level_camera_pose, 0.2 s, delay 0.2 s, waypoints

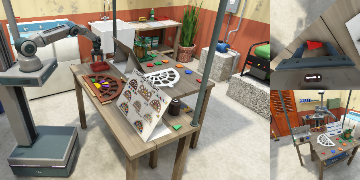R -356 849 1904, 1 100 0, 100 -1 -8, 76. Base. Camera 870, 1 53 85, 100 -3 0
R411712726501600500600499492076 B500500500

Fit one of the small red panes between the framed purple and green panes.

R411713726500600500600500491042 B499500500
